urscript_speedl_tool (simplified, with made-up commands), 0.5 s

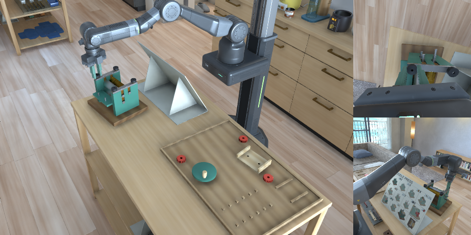R -389 892 1442, 0 100 0, 63 0 78, 25. Base. Camera 1073, 0 63 78, 100 0 0

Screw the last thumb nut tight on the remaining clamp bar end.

speedl(in_tool([0.001, 0.000, 0.000, 0.02, 0.00, 2.20]), a=5)
rq_move(215)
set_base([0.000, 0.000, 0.000])
